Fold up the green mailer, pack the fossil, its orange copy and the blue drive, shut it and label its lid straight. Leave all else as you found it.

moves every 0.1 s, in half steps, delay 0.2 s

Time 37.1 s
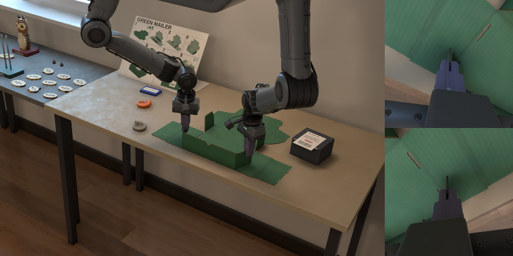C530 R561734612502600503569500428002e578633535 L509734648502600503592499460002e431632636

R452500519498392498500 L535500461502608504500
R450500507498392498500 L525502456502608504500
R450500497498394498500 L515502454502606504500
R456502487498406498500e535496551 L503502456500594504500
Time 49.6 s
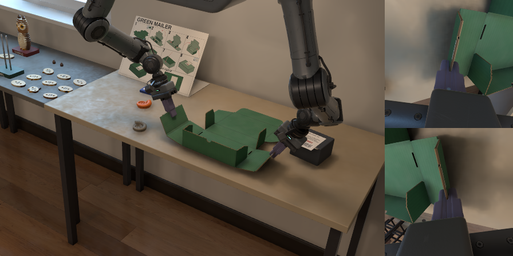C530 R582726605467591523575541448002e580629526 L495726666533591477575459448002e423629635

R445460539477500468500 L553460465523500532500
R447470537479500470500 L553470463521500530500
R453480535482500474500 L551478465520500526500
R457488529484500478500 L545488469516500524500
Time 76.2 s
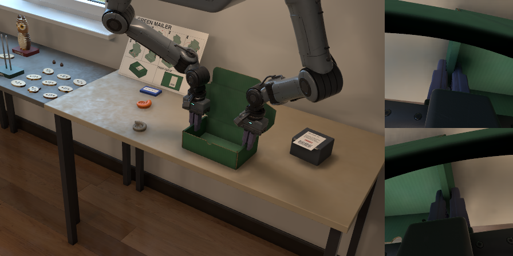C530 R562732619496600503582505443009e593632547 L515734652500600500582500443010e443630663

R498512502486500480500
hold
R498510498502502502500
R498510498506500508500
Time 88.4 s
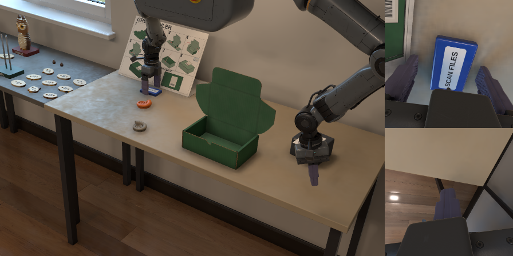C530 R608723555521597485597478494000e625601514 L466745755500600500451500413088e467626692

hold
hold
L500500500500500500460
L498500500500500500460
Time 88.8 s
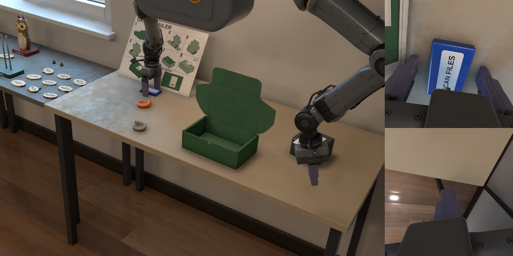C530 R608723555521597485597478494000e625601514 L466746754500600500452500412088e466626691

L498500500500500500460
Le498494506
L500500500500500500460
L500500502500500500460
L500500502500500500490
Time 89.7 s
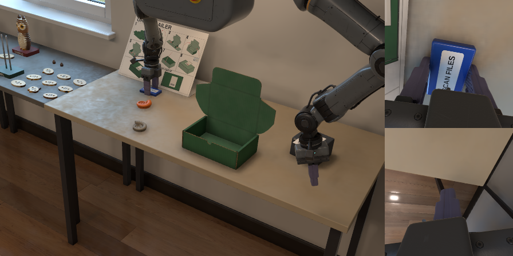C530 R608723555521597485597478494000e625601514 L466746754500600500452500412054e466626692

hold
hold
hold
hold
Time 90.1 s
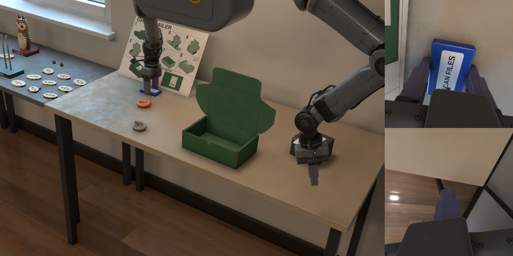C530 R608723555521597485597478494000e625601514 L466746754500600500452500412054e466625693

L496486502e489466530
L498470500e473438554
L502460502e461436549
L506454488498496502500e443432541
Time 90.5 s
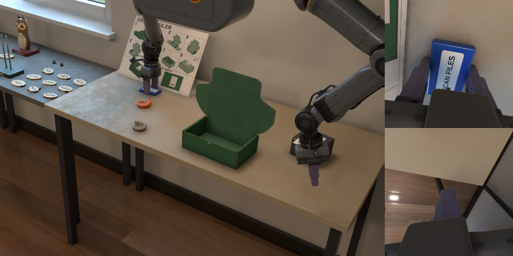C530 R608723555521597486597478494000e625601514 L466742755501600501452501412054e463618699

L509444472498492500500e421428537
L511436470500488500500e414432524
L515448440500476500500e414448508
L528466398498462498500e416466492
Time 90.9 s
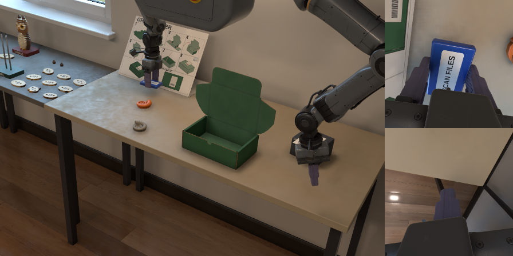C530 R607723555521597486597478494000e625601514 L467731750500600501457500410054e447603706

L534478373498452498500e428480485
L534484369500450500500
L534484371500450500500
L534486369498450498500
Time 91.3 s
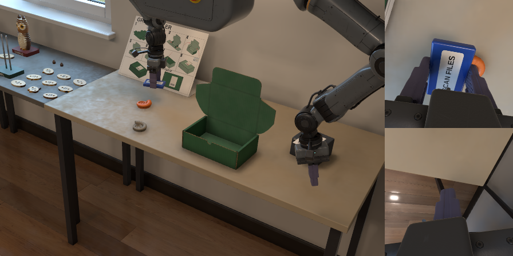C530 R608723555521597485597478494000e625601514 L474725725500600501489501401054e431598704

L534486369498450498500
L532486369498450500500
L534486369498450500500e504524490
L536488371500450500500e514530492
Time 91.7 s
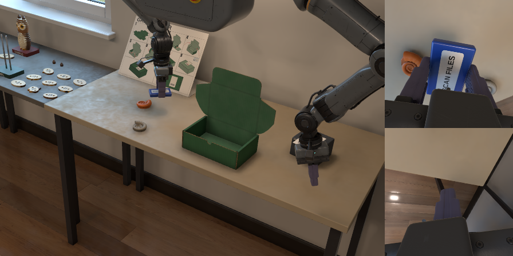C530 R608723555521597485597478494000e625601514 L481722696500600501528501404054e425601700

L546488377500452500500e530544491
L562490383498456500500e552558489
L586492402498466500500e580566489
L605496422500474500500e604570486
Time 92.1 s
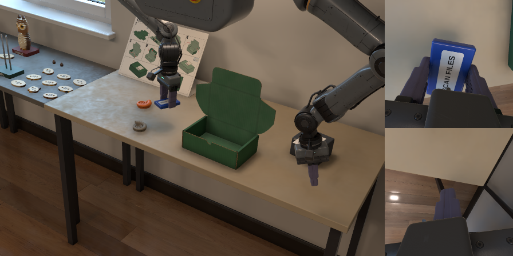C530 R607723555521597485597478494000e625601514 L492719668500600500560500420054e432611698

L617498432500478500500e618566478
L619500434500480500500e625560468
L617500436500480500500e625552458
L617500436500480500500e621544448
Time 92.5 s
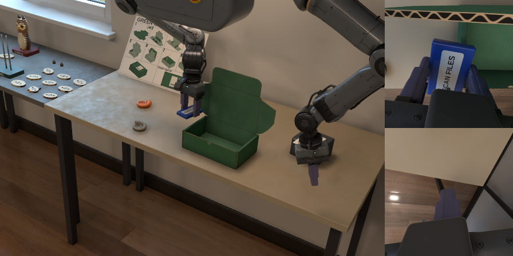C530 R608723555521597485597478494000e625601514 L517719652500600500573500432054e458625693

L601528444500484500500e599534444
L575568457500488500500e571528445
L540592477e541522457
L514600492500498498500e521518468
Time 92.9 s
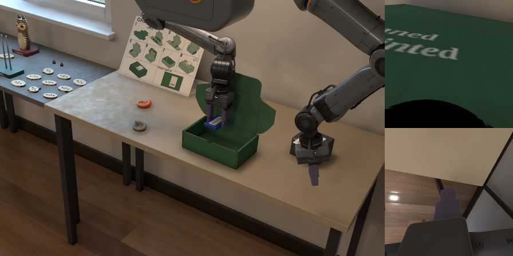C530 R608723555521597485597478494000e625601514 L539726640499600500581501442054e480633681

L492592500
L492562496
L498532506
hold
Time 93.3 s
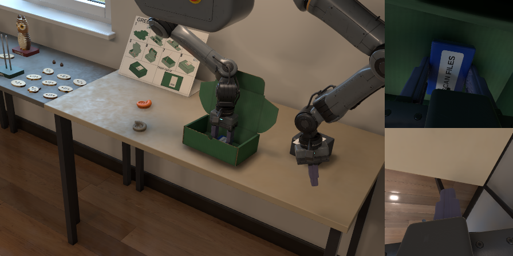C530 R607723555521597485597478494000e625601514 L541745639500600500582500443054e484637674

hold
hold
hold
L500502502500500500514
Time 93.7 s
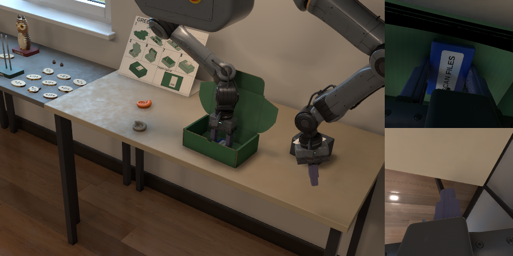C530 R608723555521597485597478494000e625601514 L541745639500600500582500443054e484637674

hold
L500500500
hold
hold
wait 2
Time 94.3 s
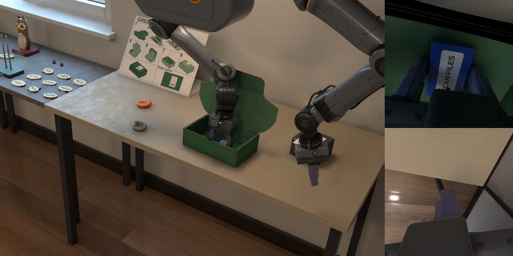C530 R608723555521597485597478494000e625601514 L541745639500600500582500443068e484637674

hold
L500470500500500500520
L500436500e488488524
L500408502e487484528
L492396504e485484528
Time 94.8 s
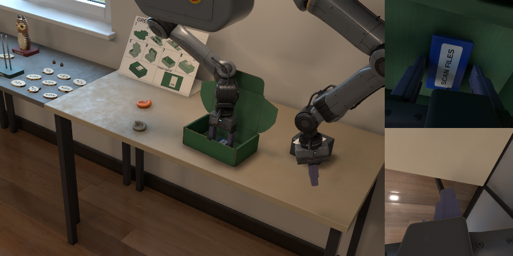C530 R608723555521597485597478494000e625601514 L540738639500600500582500443068e482636676

L458418523
L421450545
L395476558
L387492562500502502500e389462548
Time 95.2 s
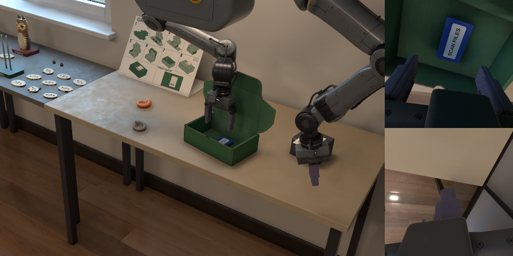C530 R608723555521597486597478494000e625601514 L532721644501600500582500443088e471632685

L385498562e385452542
L389496562e383446532
L389498564e384438522
L393500568500502500500e390434514
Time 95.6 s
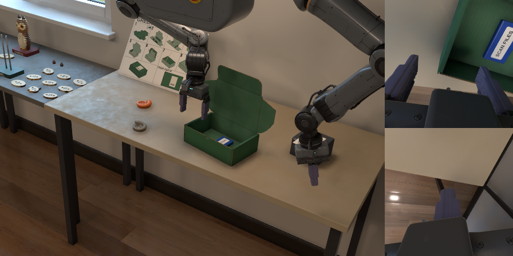C530 R608723555521597486597478494000e625601514 L504719659500600500581500442088e446622694

L401504578e402434506
L408510586e420438501
L418514597500502500500
L426516603
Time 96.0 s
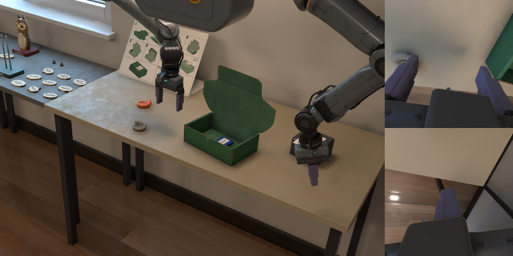C530 R608723555521597486597478494000e625601514 L482721677500600500581500441088e425607696

L430518605500502500500
L432518603500502500500
L436516599500502500500
L440516589500502500500
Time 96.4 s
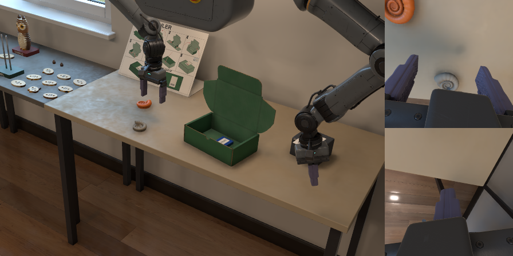C530 R608723555521597486597478494000e625601514 L468724697500600500580500440088e416600695

L453512571e500490506
L465508551502502500500
L481504528
L494502508
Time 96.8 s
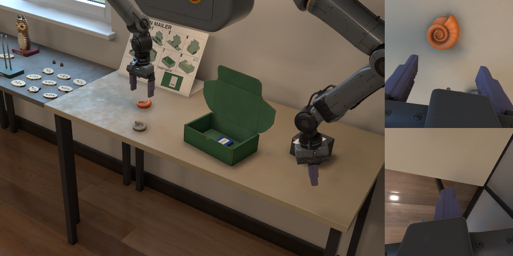C530 R608723555521597486597478494000e625601514 L458727714500600500579500438088e416597695

hold
hold
L510512510500506500500
L520526522500514500500
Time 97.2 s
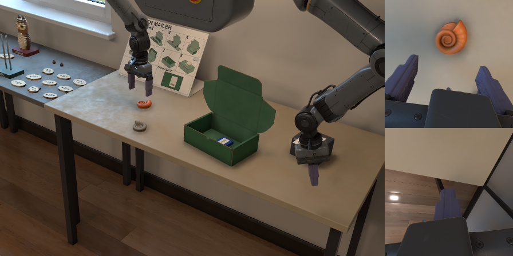C530 R608723555521597485597478494000e625601514 L457727715500600500579500438088e416597695

L520542522500520500500
L512556514500522500500
L504560506500516500500
L502554500
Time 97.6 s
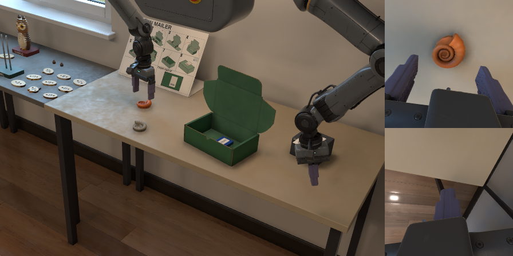C530 R608723555521597485597478494000e625601514 L460736719500600500569500428088e424604697

L500540500500502500500
L500526500
L498514500
hold
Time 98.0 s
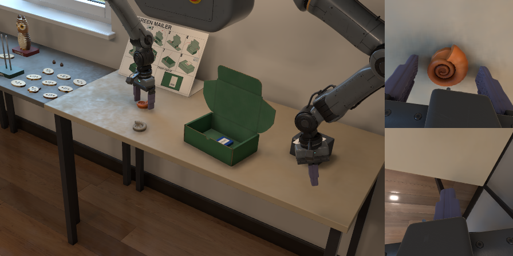C530 R608723555521597485597478494000e625601514 L461745719500600500567500426088e429611696

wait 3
L502500500500500500460
L500500500500500500460
L500500500500500500460
hold
hold
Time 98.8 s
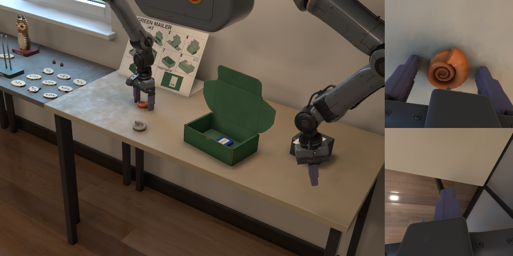C530 R608723555521597485597478494000e625601514 L460746719500600500567500426088e430612696

L500500500500500500460
L500500500500500500460
L500500500500500500490
L500500500500500500490
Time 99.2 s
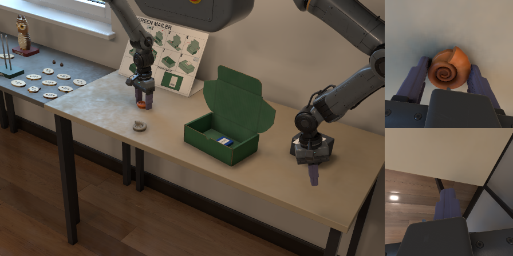C530 R608723555521597485597478494000e625601514 L460746719500600500567500426059e430612696

L500500500500500500490
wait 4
L500480500
L502456498e478464512
L506430494500508500500
L520420480500522500500
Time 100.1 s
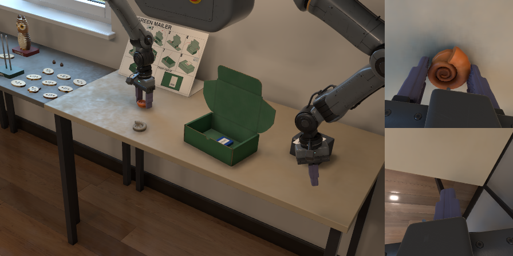C530 R608723555521597485597478494000e625601514 L461741719500600500567500426058e427608697

L545432453500546502500
L567454425500568502500
L580470413498578500500
L582478411498582500500e538508517
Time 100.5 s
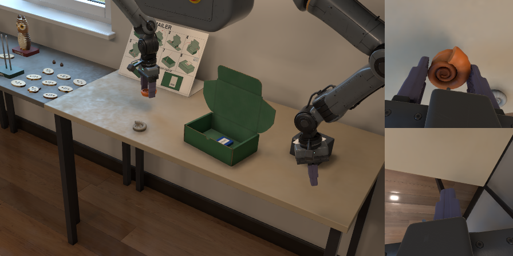C530 R608723555521597485597478494000e625601514 L470727709500600501539501408058e422600699

L582480413500584500500e550512519
L582480413500582500500e558518517
L578482415500578500500e564522515
L569484423500572500500e568522513
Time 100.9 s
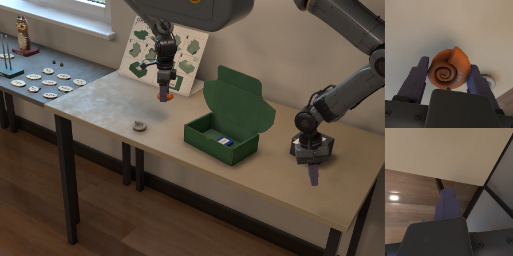C530 R608723555521597485597478494000e625601514 L488722690500600500476500403058e432602702

L557486437500558500500e562516511
L543490455500542500500
L522494476498524502500
L506498492
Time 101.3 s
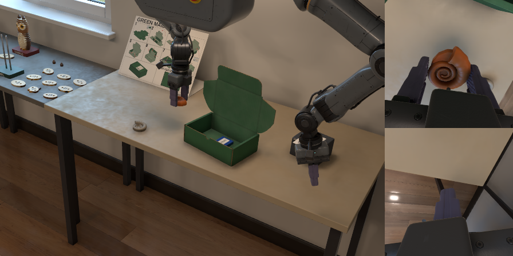C530 R608723555521597485597478494000e625601514 L501719675500600500434500425058e445606705

L500500500500500500500
hold
L504500496
L520500482
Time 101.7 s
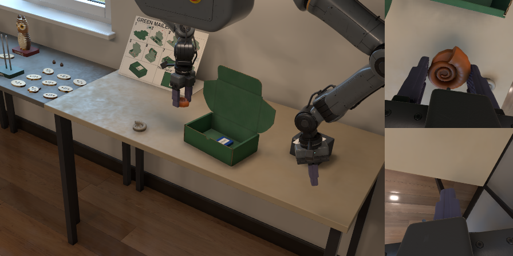C530 R608723555521597485597478494000e625601514 L502719675500600500433500426058e447606705

L543500465
L565500443500502500500
L579498429
L589498420e602540474
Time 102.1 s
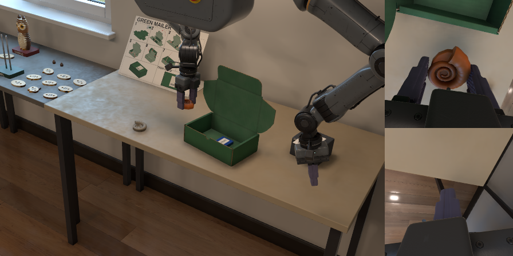C530 R608723555521597485597478494000e625601514 L510719667500600500433500426058e456611703

L594500416500502500500e611538464
L594500416e609536452
L594498416500502500500e605532444
L596500416e603526436
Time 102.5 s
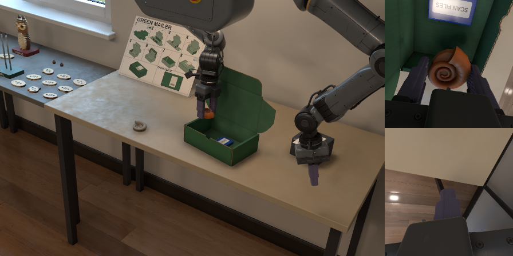C530 R608723555521597485597478494000e625601514 L531718649500600500432500427058e479620695

L589510422
L567548441
L541586463
L516598484500502498500
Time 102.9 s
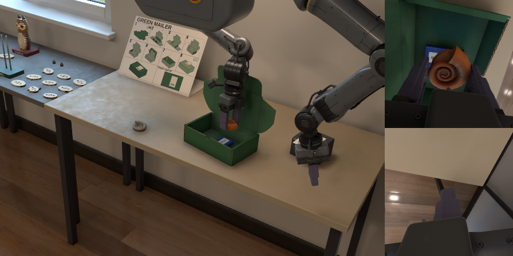C530 R608723555521597485597478494000e625601514 L550723632499600500431499427058e499626680

L504590496
L498568504
L498546504
L498524504
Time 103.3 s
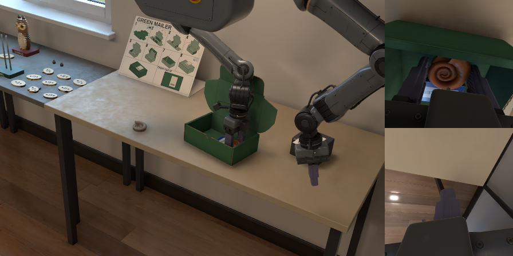C530 R608723555521597485597478494000e625601514 L552742630500600500431500428058e502631669

hold
hold
L500500500500500500514
hold
hold
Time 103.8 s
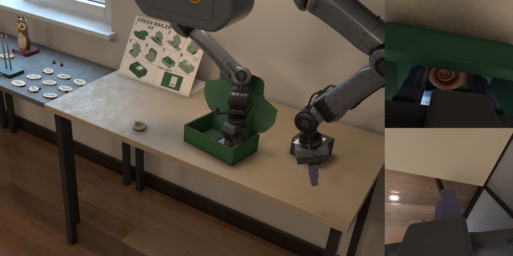C530 R608723555521597485597478494000e625601514 L552745630500600500431500428058e502632668

hold
hold
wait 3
L498466498500500500512e502488520
L496430498e497478538
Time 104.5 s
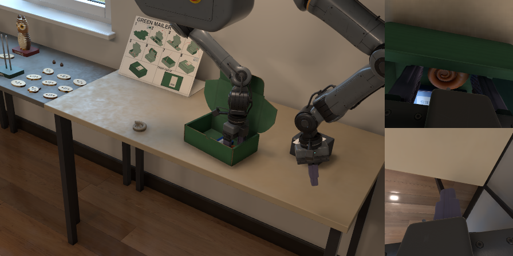C530 R608723555521597485597478494000e625601514 L552745630500600500431500428072e502632668

L494402500e491476546
L482390500500498500500e483478548
L442418519500490500500e451484557
L401456540500480502500
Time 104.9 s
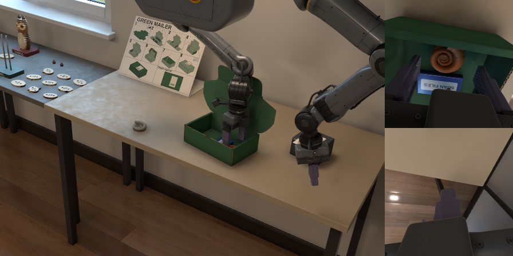C530 R608723555521597486597478494000e625601514 L550728630501600500431500428084e499627678

L379482554500476502500
L377492556500474500500
L379496562500468500500e371476552
L383500570500460502500e367466544
